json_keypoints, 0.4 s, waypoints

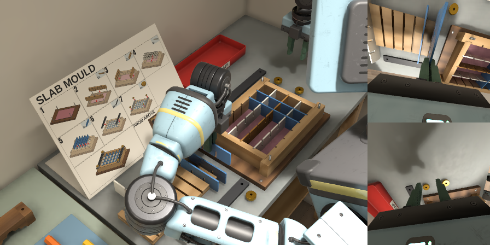R 587 -320 99, -1 1 -100, -99 -14 0, 36. L 468 172 125, 0 0 -100, 15 -99 0, 3. Base. Camera -92 717 971, 55 -46 -70, -66 -75 -2
{"right": {"points": [587.1, -320.5, 219.2, 614.2, -315.6, 99.1, 558.9, -323.5, 99.3]}, "left": {"points": [467.4, 172.6, 244.5, 469.3, 160.6, 124.6, 465.8, 183.6, 124.5]}, "base": [0.0, 0.0, 0.000]}

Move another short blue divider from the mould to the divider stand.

{"right": {"points": [587.0, -320.5, 218.8, 614.0, -315.7, 98.7, 558.7, -323.6, 98.9]}, "left": {"points": [469.9, 235.2, 210.2, 471.2, 225.4, 90.2, 468.2, 245.2, 90.2]}, "base": [-0.1, 0.0, 0.000]}
